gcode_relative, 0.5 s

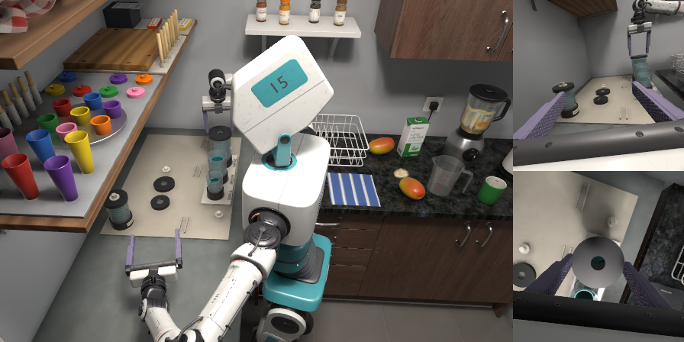R 443 -446 214, 7 -15 -99, -91 -41 0, 98. L 422 172 188, 47 -88 0, -88 -47 0, 128. Base. Camera -104 815 1105, 22 -74 -64, -96 -29 1

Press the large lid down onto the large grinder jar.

T1 G91 G1 X-0.4 Y0.1 Z-2.3 A8.0 B3.4 C0.2 S39.7
